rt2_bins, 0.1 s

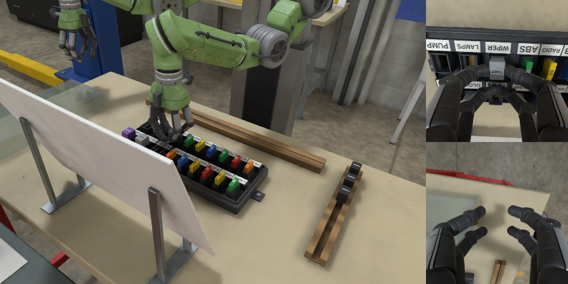R 411 -450 117, 0 0 -100, -99 -17 0, 32, tips 18 -24 146, 18 24 146, -18 24 146, -18 -24 146. L 537 23 64, 0 -2 -100, -1 100 -2, 15, tips 18 15 144, 18 -16 144, -18 -4 146, -18 5 146. Base. Camera 1042 455 530, -69 -42 -59, -54 84 4

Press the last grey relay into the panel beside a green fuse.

0 129 128 128 128 128 128 189 128 128 128 128 128 128 128 128 128 128 128 128 129 128 129 128 128 128 227 128 130 128 128 127 128 128 126 128 128 130 128 128 128 128
